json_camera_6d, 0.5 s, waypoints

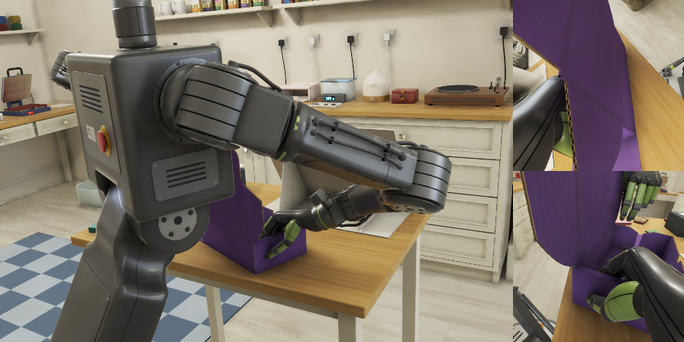R 28 182 1089, -52 85 6, -64 -44 64, 5, tips 18 43 123, 21 64 125, 4 61 125, -13 58 122, -27 59 109. L -126 79 1245, 0 97 25, -84 -13 52, 26, tips 15 -26 124, 24 -67 125, 6 -67 125, -10 -40 66, -21 -39 60. Base. Camera 1335, -8 -95 -29
{"right": {"position": [0.028, 0.182, 1.089], "rotation": [-0.569, -0.290, -0.769, -0.638, -0.435, 0.636], "gripper": 0.005, "thumb": [0.018, 0.043, 0.123], "index": [0.021, 0.064, 0.125], "middle": [0.004, 0.061, 0.125], "ring": [-0.013, 0.058, 0.122], "little": [-0.027, 0.059, 0.109]}, "left": {"position": [-0.126, 0.079, 1.245], "rotation": [-0.536, 0.213, -0.817, -0.844, -0.133, 0.519], "gripper": 0.026, "thumb": [0.015, -0.026, 0.124], "index": [0.024, -0.067, 0.125], "middle": [0.006, -0.067, 0.125], "ring": [-0.010, -0.040, 0.066], "little": [-0.021, -0.039, 0.060]}, "base": [0.000, 0.000, 0.000]}

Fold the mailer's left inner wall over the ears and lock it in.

{"right": {"position": [0.027, 0.183, 1.089], "rotation": [-0.568, -0.308, -0.764, -0.628, -0.437, 0.643], "gripper": 0.014, "thumb": [0.017, 0.038, 0.123], "index": [0.021, 0.068, 0.125], "middle": [0.004, 0.065, 0.125], "ring": [-0.013, 0.063, 0.122], "little": [-0.028, 0.065, 0.109]}, "left": {"position": [-0.126, 0.080, 1.245], "rotation": [-0.535, 0.214, -0.817, -0.845, -0.133, 0.518], "gripper": 0.026, "thumb": [0.015, -0.026, 0.124], "index": [0.024, -0.066, 0.125], "middle": [0.006, -0.067, 0.125], "ring": [-0.010, -0.040, 0.067], "little": [-0.021, -0.039, 0.060]}, "base": [0.000, 0.000, 0.000]}
